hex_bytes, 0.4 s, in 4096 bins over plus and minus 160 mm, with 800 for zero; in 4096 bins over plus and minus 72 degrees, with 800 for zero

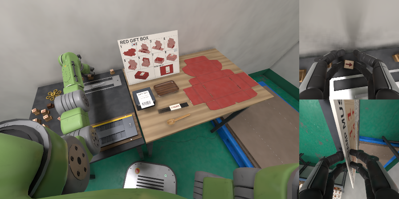R 658 450 -175, 37 93 -1, -38 16 91, 0, tips 18 -7 145, 18 7 146, -18 7 146, -18 -6 146. L -461 591 656, -11 84 53, 98 0 19, 18, tips 18 17 147, 18 -17 147, -18 -19 147, -18 19 147. Base. Head 8 55. Camera 1453, 0 82 57, 100 0 0

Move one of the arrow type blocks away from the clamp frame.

800800800800800800FEE800800800800800800800800800800800800853803765800800800FFF8007757CA8008A97B58008B77AB80074B7AC800800800800800
